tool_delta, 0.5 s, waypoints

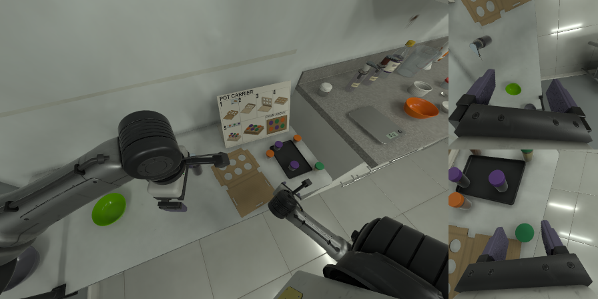R 291 695 217, 51 71 49, 69 0 -72, 62. L -102 359 126, 2 100 2, -2 2 -100, 94. Base. Camera 788, 0 85 53, 100 0 0

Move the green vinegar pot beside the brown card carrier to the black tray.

R483497541500500500475 L500500500
